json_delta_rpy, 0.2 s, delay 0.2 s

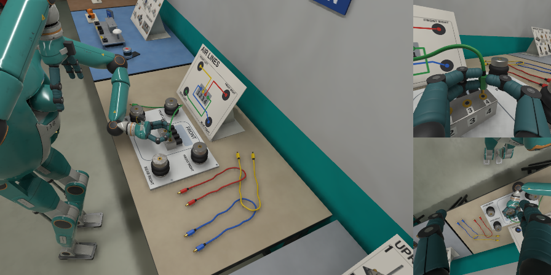R 324 -183 1231, 0 0 -100, 0 100 0, 126, tips 0 -75 146, 12 74 147, -12 74 147. L 580 17 876, 99 -14 1, -14 -99 -3, 6, tips 0 14 130, 12 -8 131, -12 -10 131. Base. Camera 628 -818 1668, 9 71 -70, 100 -7 6

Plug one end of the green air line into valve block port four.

{"left": {"position": {"x": -0.1, "y": 0.3, "z": -4.6}, "grip": 0.00}}
